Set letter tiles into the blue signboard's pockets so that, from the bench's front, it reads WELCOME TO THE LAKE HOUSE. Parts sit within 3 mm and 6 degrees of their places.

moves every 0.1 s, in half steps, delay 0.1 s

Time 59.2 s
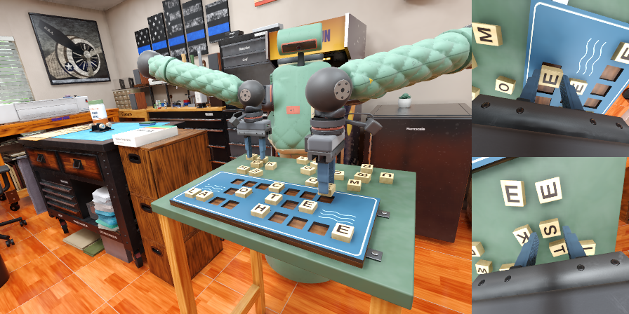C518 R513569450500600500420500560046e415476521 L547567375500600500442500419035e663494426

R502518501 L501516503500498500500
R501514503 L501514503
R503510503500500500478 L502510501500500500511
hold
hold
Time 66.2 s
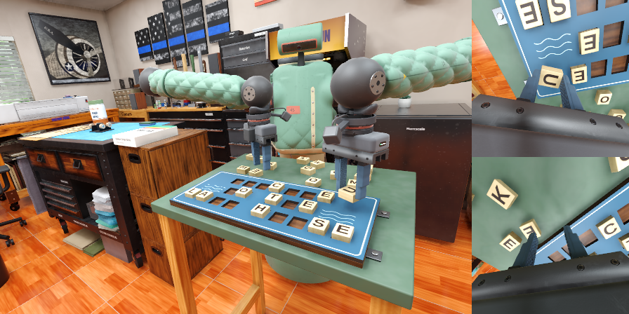C518 R515565427499600499553500415046e418493506 L550563360500600501469499595035e660502424

R508500624503448499500e464514547 L416498472498594499500e387530489
R515500625503448499500e467514544 L414500477499594502500e386528491
R517502610502456501500e476514533 L424502484499584502500e399526497
R518504593502462501500e483514523 L435506489497572501500e409528499
R515506564502474501500e491512511 L457508494497548501500e431526498
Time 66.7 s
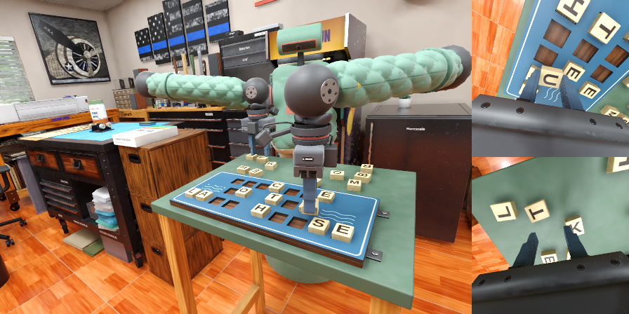C518 R517567457500600499584500445046e410495519 L529564354500600501546500589035e637507422

R512504538500484500500 L476504496499528502500e452520500
R507502518 L490500498500514500500
L499498502
hold
hold
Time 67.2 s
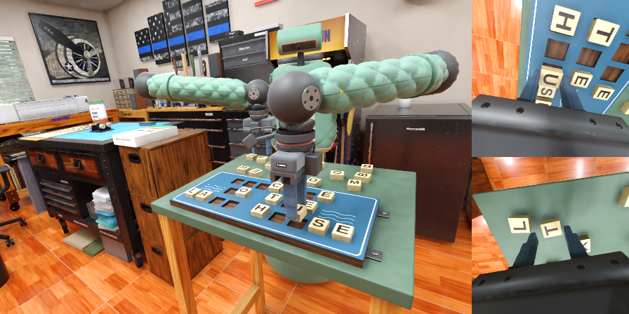C518 R518568462500600499587500451046e409496520 L525566353500600500558500582035e632508422

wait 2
R504496500 L504496502
R507496499 L505496502
L507496503
L505496502
hold
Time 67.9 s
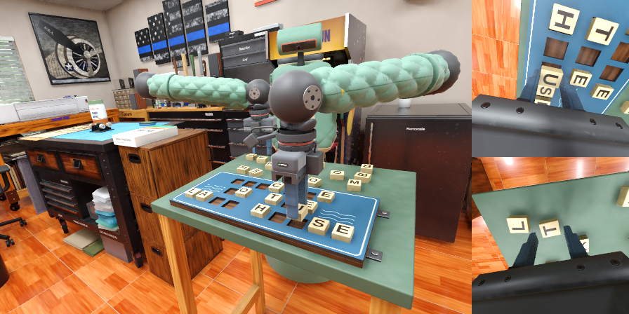C518 R519568461500600499587500451046e409496519 L526565353500600500558500582035e633508422

hold
R501508503 L502506501
R503516503 L502514501
R504520502 L502518501
R502518501 L501518503
R502514501 L503514503499500502500
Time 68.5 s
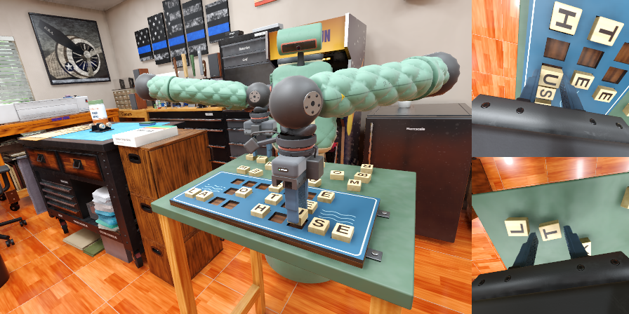C518 R519571461500600500587500451046e409498519 L526569353500600500558500582035e633510422

R504510502500500500478 L503510503499500502511
L504502502
hold
hold
hold
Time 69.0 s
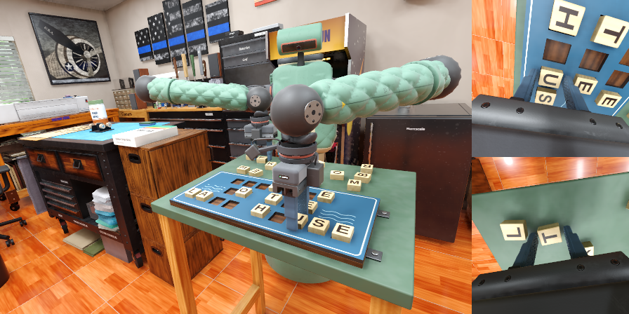C518 R519574461500600500587500451046e409499518 L526571353499600500558500582046e634511422

hold
hold
hold
R502494501 L502494501
R502482501 L502482501
R502470501 L503470503
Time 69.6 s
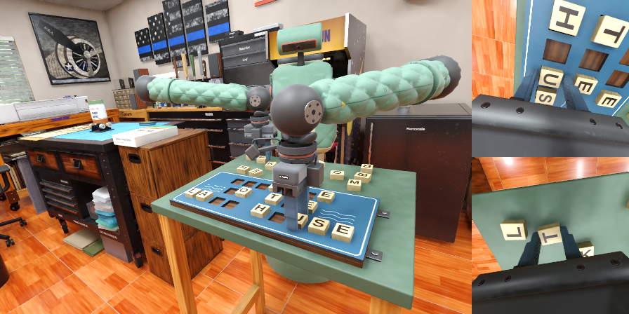C518 R519573461500600500587500451035e409498518 L526571353500600500558500582046e633511422

R499460493500506500500e504484502 L507468510
R491456481500516500500 L512476518500502500500e497494501
R481462459502532501500 L520486533500504500500e513494499
R472476440500548500500 L527494547500504500500
R463488420500562500500 L535498559500506500500
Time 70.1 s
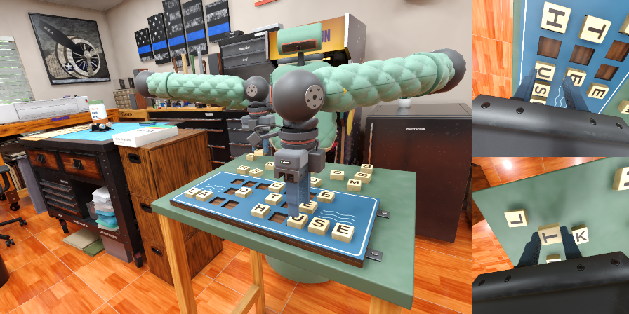C518 R516564455500600500578500437035e409494520 L528565358500600500559500581046e641507422

R457494404499572502500e513498475 L540498572500508500500
R456498397499576502500e519496467 L541496580502508501500
R457496395497578501500e520498465 L540496581502506501500
R458498398497578501500e521504463 L539498581500506500500
R460498399499576502500e529500454 L535496579501508498500
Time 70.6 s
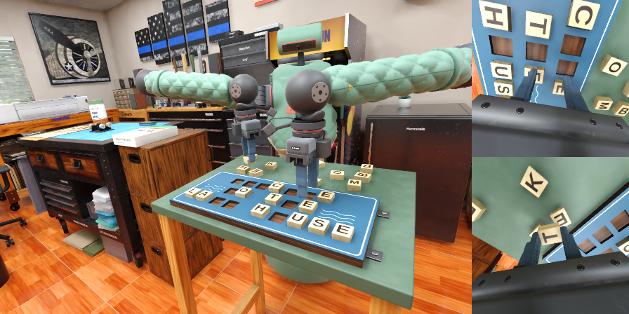C518 R504563429500600501521501402035e413493514 L538565377499600499564501577046e659505423

R459500394499578502500e534502447 L536498582503508499500
R462500398497576501500e534504447 L533500578502506501500
R467504407497568501500e533508449 L532504571502506501500
R476504426497554501500e532508453 L524504559500506500500
R483506449499538502500e524510465 L516506542500504500500
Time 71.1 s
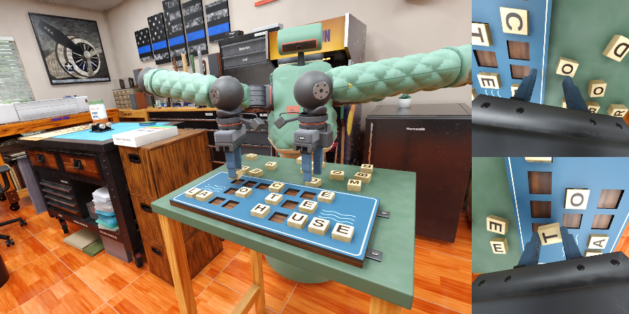C518 R494564402500600501455501410035e420492503 L547566397500600500569501573046e671504425

R491504472500524500500e519510471 L510502526
R497502488e513508480 L506502511
R502498496 L502498505
R504496502499500502500
hold
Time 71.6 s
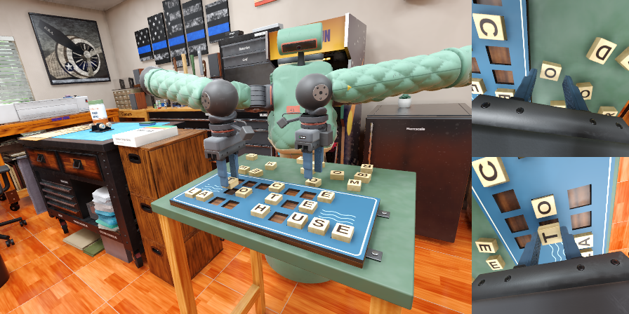C518 R491566396500600501442501418035e422492501 L548568402500600500570501572046e673504426

R504496502
hold
hold
L502498501
L500498500
hold
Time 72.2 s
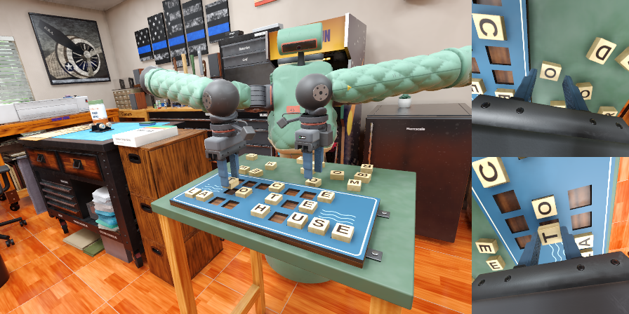C518 R492566396500600500442500418035e422492501 L548568402500600500570500572046e672505426

hold
hold
R502504501 L504506502
R502514501 L503514503
R502518501 L503520503
R501518503 L502518501
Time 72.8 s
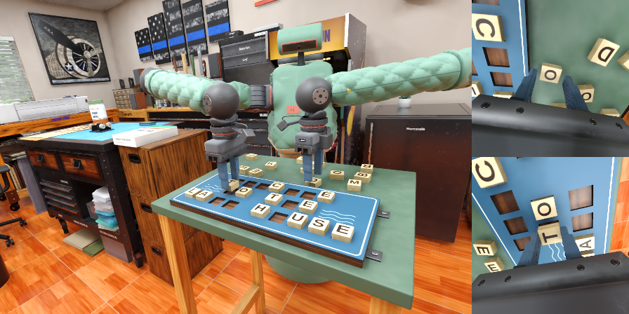C518 R491568396500600500442500418035e422493500 L548571402500600500570501572046e672506425

R503514503 L502514501
R504508502498500499511 L503510503500500500478
R504502502 L503504503
hold
hold
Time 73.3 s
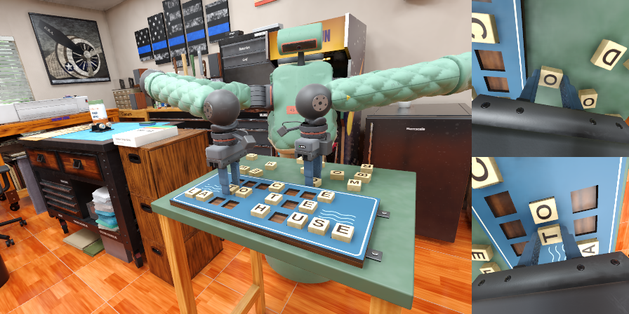C518 R492571396500600500442500418046e422495500 L548573402500600500570500572035e672508425

R502494501 L502496501
R502482501 L502484501
R503470503 L502468501
R505468513500494500500 L498456495e485482500
R507474529500486500500 L492454488
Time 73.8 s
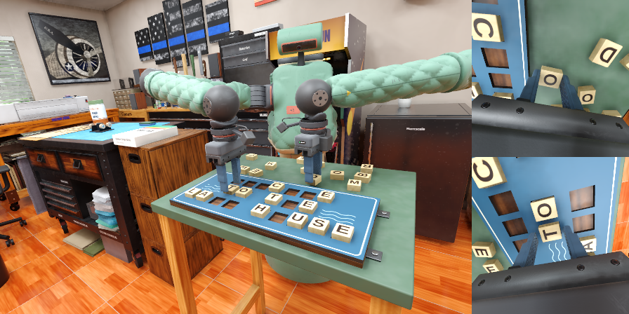C518 R492567397500600500443500418046e421493502 L548569401500600500570500572035e672505425

R511486553500472500500 L481462474500498500500
R519494576500460500500e480504526 L471476461500496500500
R526498599502446501500e473504536 L460488447500494500500
R530496616502438501500e471506542 L455494439500492500500
R532496626500432500500e468510547 L453498433500492500500
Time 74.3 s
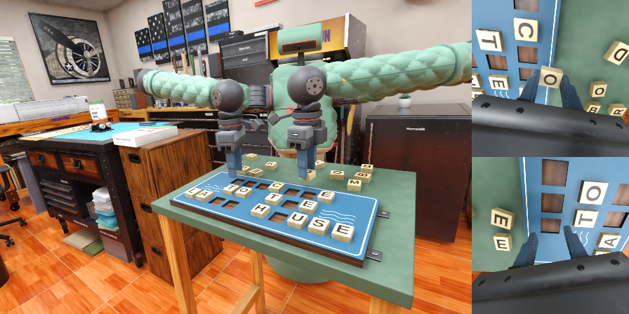C518 R497565418500600500481500402046e414493513 L539563389500600501567499575035e661503424

R532496626500432500500 L453498433497492501500
R533496624502432501500 L454496436497494501500
R534498626502432501500e474516543 L453496433497494501500e416514493
R533500624502434501500e477512542 L453498433497492501500e412512496
R533500624503432499500e478514540 L453500433499492502500e407520498
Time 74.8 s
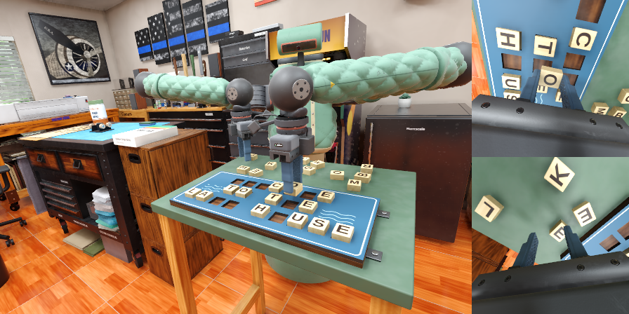C518 R504566451499600499542499409046e405495527 L526563371500600501561500579035e642505422

R528504611503440499500e481516533 L458504442499494502500e412524500
R523506591502450501500e485516524 L466506452497496501500
R518506563500466500500e492514514 L477506468498496499500
R513504539500480500500 L489504480
R509500519502490501500 L497502492
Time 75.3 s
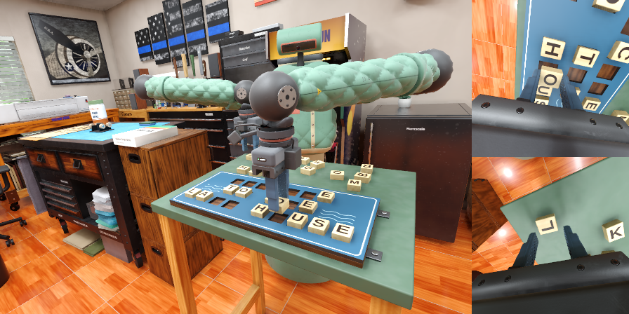C518 R509568472500600499574500432046e402497534 L517565360500600501558499581035e628507423

L501498498
R504498502
hold
hold
hold
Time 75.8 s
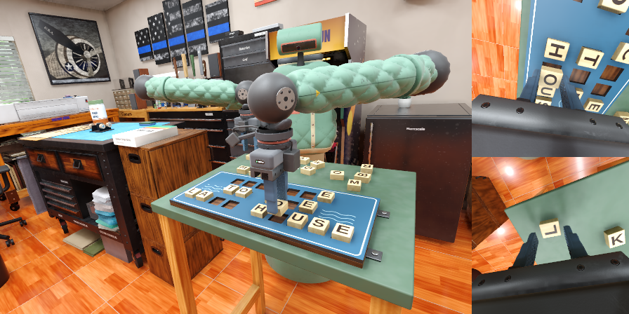C518 R509568473499600500575500434046e402498534 L517565359500600500558500581035e627508423

hold
L504496502
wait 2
L503496503
hold
R502502501 L504502502
R502510501 L502510501
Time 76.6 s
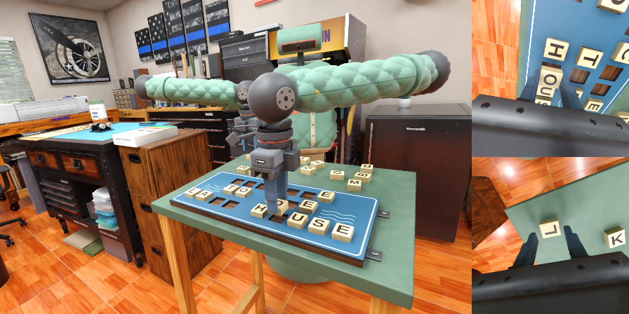C518 R510568473499600500575500434046e402498534 L517566359500600500558500581035e628508423

R502516501 L501516503
R503518503 L501518503
R503516503 L503516503499500502500
R502512501 L503512503
R502506501500500500478 L504506502500500500511
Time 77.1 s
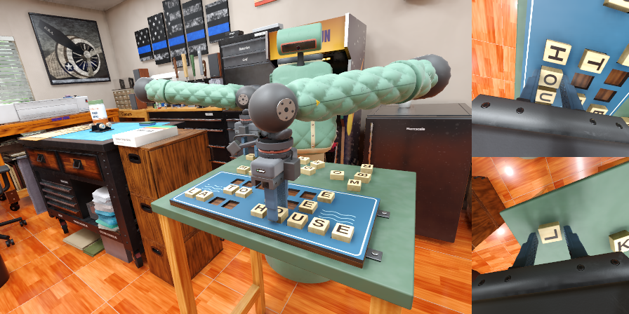C518 R509573473499600500575500434046e401500533 L517570360499600500558500581035e628511422

hold
hold
hold
R504498502
hold
R504490502 L501488503
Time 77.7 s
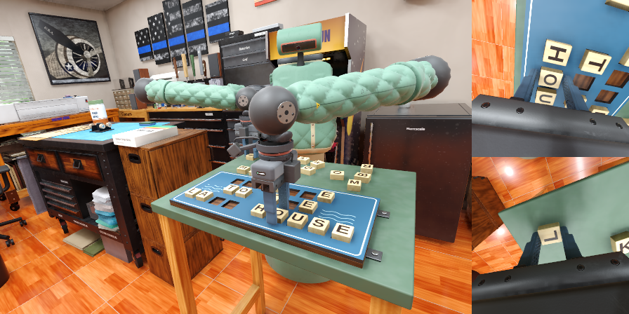C518 R510573473499600500575500434035e401501533 L517571360500600500558500581046e628511422

R502476501 L501476503
R502462496500504500500e501484503 L507468505
R504454486500510500500 L516470509
R506460466500520500500 L531480518499498502500e521494498
R505470439500534500500 L549490528
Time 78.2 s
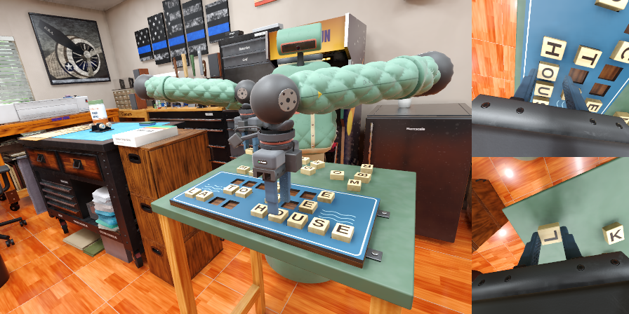C518 R510565469500600500569500428035e403496532 L520565361500600500558500582046e632507423

R507482416500548500500e525486450 L566496538500496500500
R507490396500560500500e533486436 L580498546
R506496387499566502500e538488429 L588498554500496500500
R507498385497568501500e543490427 L590498558502496501500
R508496383497568501500e547494424 L592496558503494499500
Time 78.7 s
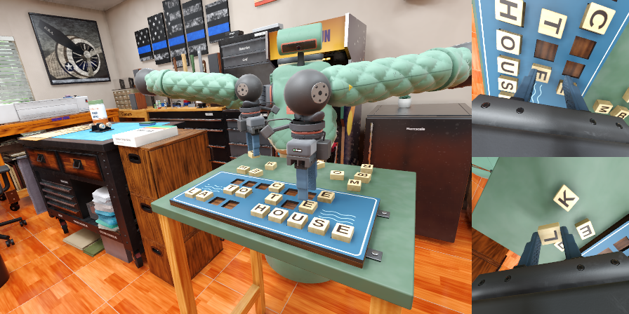C518 R511563441500600501522501402035e412491517 L540566374499600499555501584046e658505423

R507496385498566499500e548496427 L589494555
R506500382498568499500e554498423 L591498556500496500500
R505500384497568501500e558498423 L591500556500496500500
R506502393497562501500e556502428 L585502551503496499500
R506504408497554501500e550506437 L572504545503496499500
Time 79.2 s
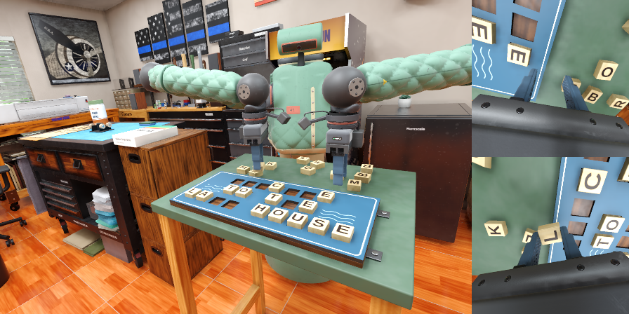C518 R513564411500600501462501407035e424489500 L563566387500600499551501586046e683504429

R503506429499542502500e543510447 L554506535
R502506455500526500500e530512461 L536506523500498500500
R500504476498514499500 L520504515
hold
hold
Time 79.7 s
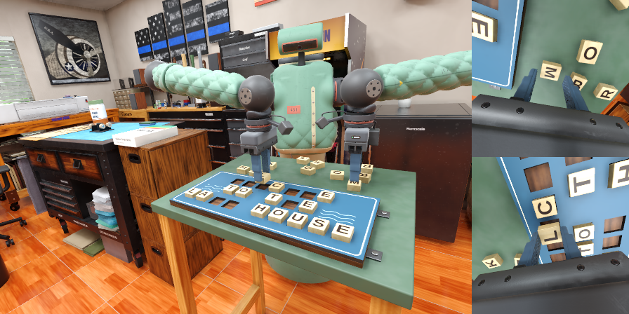C518 R513565399500600500442500418035e430489493 L572568393500600500550500587046e693505432

hold
R502498501500502500500
hold
hold
hold
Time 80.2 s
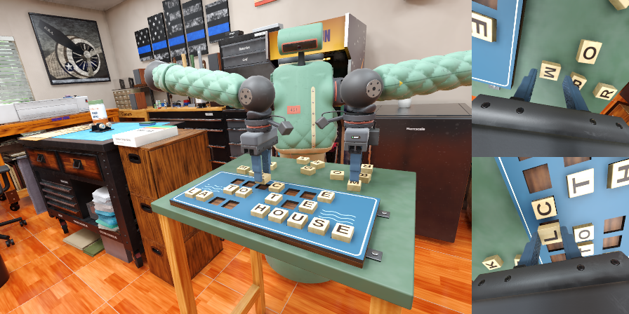C518 R513566399500600500442500419035e430489493 L572568393500600500550500587046e693505432

R498496504
L499496502
R498496504
L499498502
hold
hold
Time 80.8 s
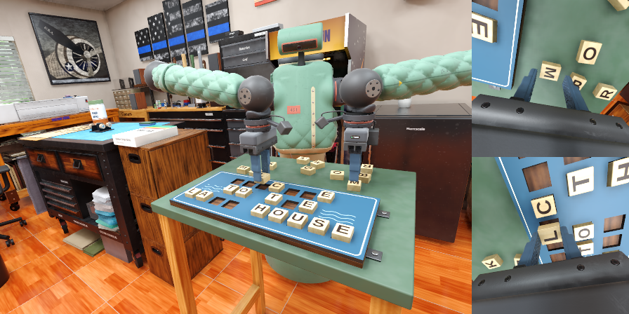C518 R513565399500600500442500419035e430489493 L572568393500600500550500587046e692505432

R499506502500498500500 L502506501
R499514502 L502516501
R499518502 L499520502
R501518503 L499518502
R501514503 L501514503
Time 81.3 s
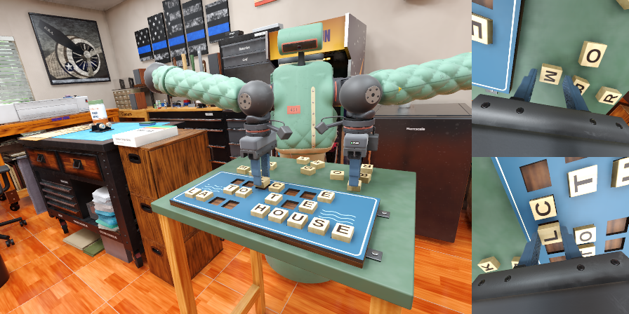C518 R513569399500600500443500418035e430491493 L572572393500600500550500587046e692507431

R501510503500500500511 L501508503500500500478
L501502503
hold
hold
R499494502
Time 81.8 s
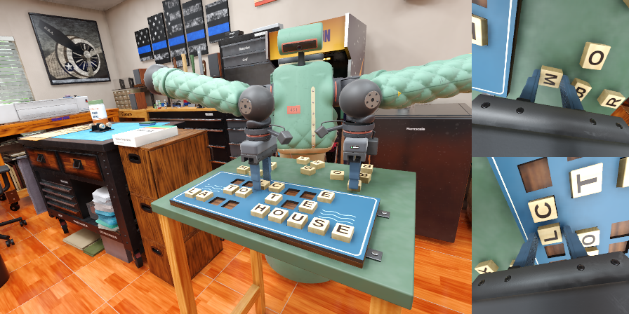C518 R513571399500600500443500418046e430492493 L572573393500600500550500587035e692508431

R499482502 L501484503
R501470503 L499468502
R501470512499502502500 L490456498
R500476524500506500500 L476454494500502500500e467486490
R496486544500512500500 L454464486500504500500e442484483
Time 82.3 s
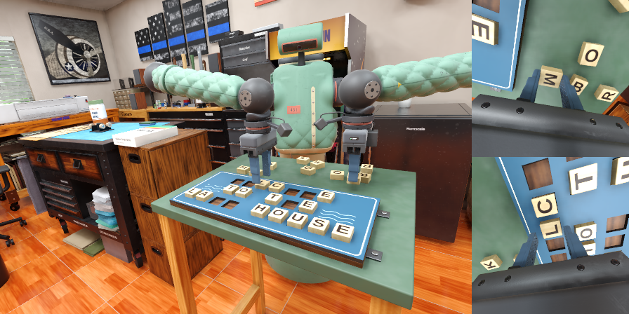C518 R513566402500600500441500419046e429489495 L570566392500600500551500586035e690505431

R494494563500518500500e480494526 L433478479500506500500
R492500582500522500500e474494534 L410490471500506500500
R493500591500524500500e466498542 L399496466498508499500
R494504587500524500500e470504539 L406504469498508499500
R496506573500520500500e475506531 L424506475497506501500
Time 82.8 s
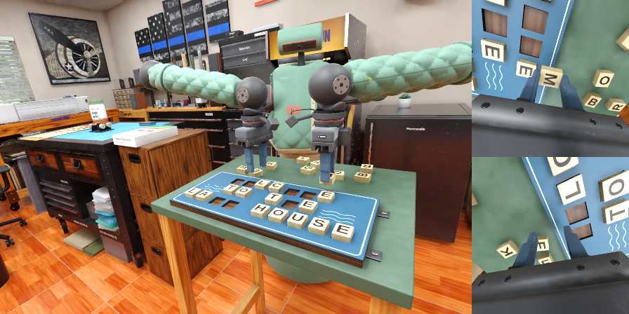C518 R511566422500600500426500433046e420487507 L547564384501600501556499583035e667503425

R500506550500514500500e486508516 L449508482499504502500
R501502531502508501500 L470504489
R504500515503504499500 L489502495
R504498506
R501498503500500500500
